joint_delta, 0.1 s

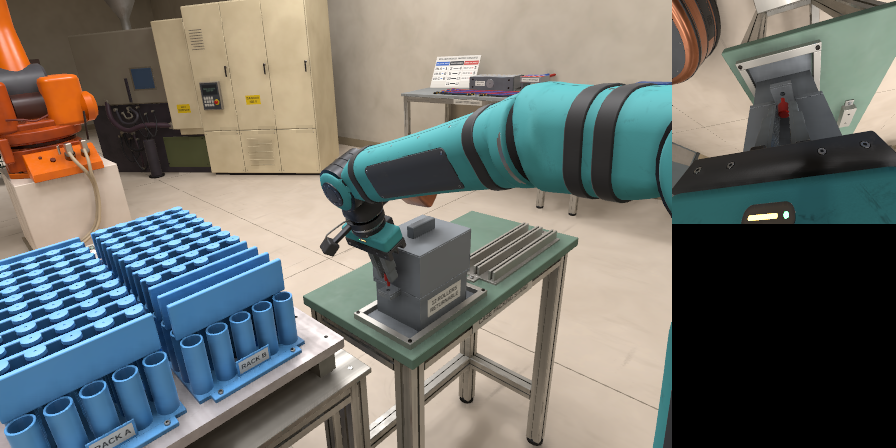R joints 33 -2 111 -21 69 87, 497 -374 100, -13 -32 -94, 92 -39 0, 15. Camera 211 358 536, 43 -82 -38, -90 -44 -8

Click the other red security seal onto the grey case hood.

R499502508499491504485
